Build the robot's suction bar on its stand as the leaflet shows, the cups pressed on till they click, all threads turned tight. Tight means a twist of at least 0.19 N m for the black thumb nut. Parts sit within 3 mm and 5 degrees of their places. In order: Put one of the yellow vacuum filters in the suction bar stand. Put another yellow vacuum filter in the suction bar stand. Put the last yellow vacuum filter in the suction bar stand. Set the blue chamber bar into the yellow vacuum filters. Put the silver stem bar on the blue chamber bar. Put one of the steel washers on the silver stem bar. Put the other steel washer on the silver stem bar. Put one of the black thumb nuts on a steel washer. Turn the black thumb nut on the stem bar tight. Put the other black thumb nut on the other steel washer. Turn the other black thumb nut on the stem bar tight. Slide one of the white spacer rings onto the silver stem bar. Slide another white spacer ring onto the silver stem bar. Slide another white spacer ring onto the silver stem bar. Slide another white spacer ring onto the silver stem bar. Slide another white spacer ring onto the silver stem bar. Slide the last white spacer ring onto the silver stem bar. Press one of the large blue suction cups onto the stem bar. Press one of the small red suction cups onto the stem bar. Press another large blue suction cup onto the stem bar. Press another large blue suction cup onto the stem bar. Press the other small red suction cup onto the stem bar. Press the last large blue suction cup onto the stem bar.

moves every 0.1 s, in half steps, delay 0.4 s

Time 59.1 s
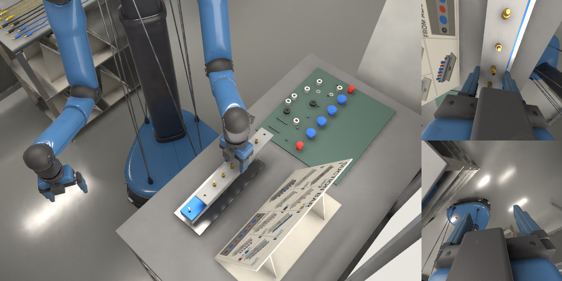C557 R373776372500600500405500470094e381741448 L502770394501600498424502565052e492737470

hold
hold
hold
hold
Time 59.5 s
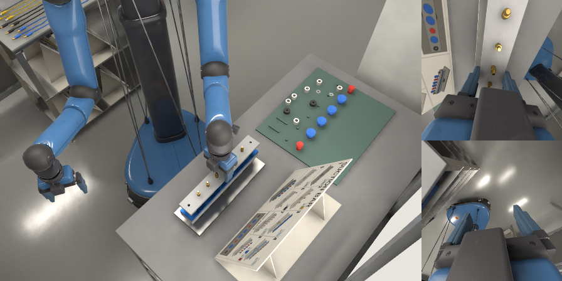C557 R373776372500600500405500470094e381741448 L494772389500600500424500565052e489735466

L498500501
L497504504
L499506503
L498506501
L500506500
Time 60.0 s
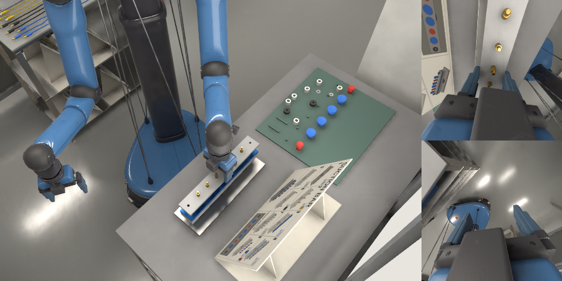C557 R373776372500600500405500470094e381741448 L494772389500600500424500565052e489735466

L501506502
L501506502
L498506501
L498506501
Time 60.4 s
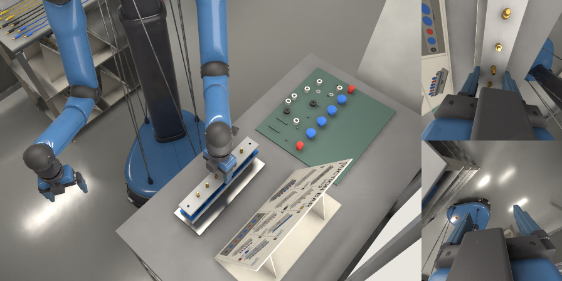C557 R373776372500600500405500470094e381741448 L494774389500600500424500565052e489736467

L498506501
L500508500
L501508502
L501506502
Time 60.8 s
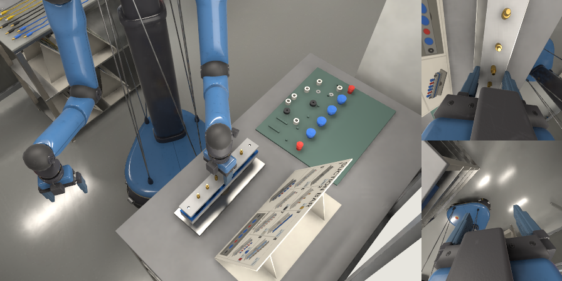C557 R373776372500600500405500470094e381741448 L494777389500600500424500565052e489736467

L500506500
L498506501
L498506501
L500506500
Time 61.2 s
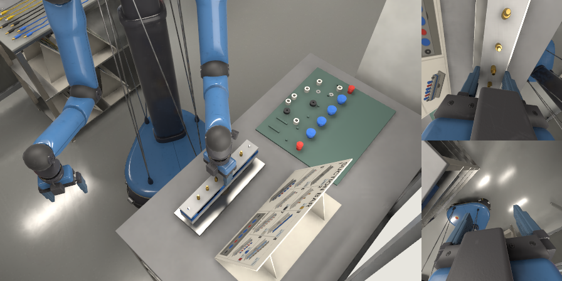C557 R373776372500600500405500470094e381741448 L494779389500600500424500565052e489736468

L500506500
L500496500
hold
L500496500
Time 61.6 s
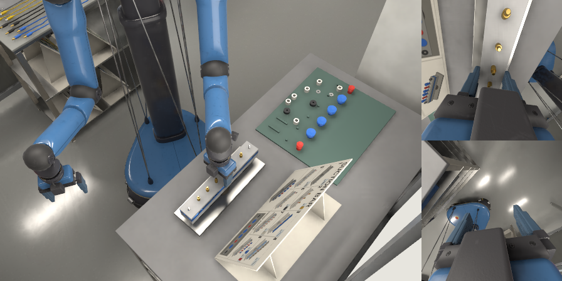C557 R373776372500600500405500470094e381741448 L494782389500600500424500565052e489736468

hold
hold
hold
L500498500500498500512
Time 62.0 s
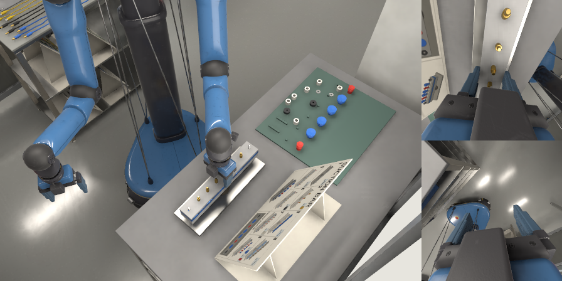C557 R373776372500600500405500470094e381741448 L494782389500600500424500565052e489736468

hold
hold
hold
hold
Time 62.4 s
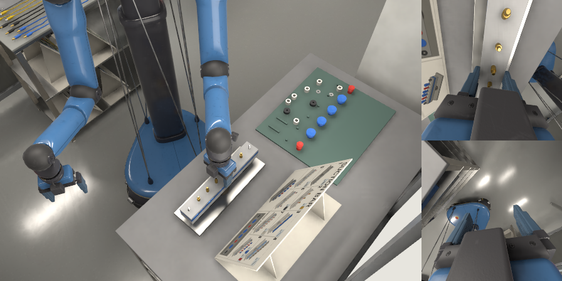C557 R373776372500600500405500470094e381741448 L494782389500600500424500565052e489736468

L499500503
L499498503
L501482502
L500464500
